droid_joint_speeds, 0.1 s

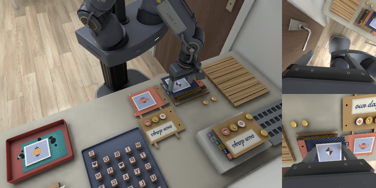R joints -19 43 -8 102 -22 42 51, 458 -108 74, 0 0 -100, -35 -94 0, 83. L joints 3 -17 10 109 -17 90 7, 273 270 355, 0 0 -100, 0 -100 0, 110. Torso joints 501. Base. Camera 677 -570 668, -41 42 -81, 71 70 1

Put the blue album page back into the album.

[-0.04, 0.04, 0.01, -0.06, 0.02, 0.03, 0.03, 0.34, 0.00, 0.00, 0.00, 0.00, 0.00, 0.00, 0.00, 0.00, 0.000, 0.000, 0.000, 0.00]
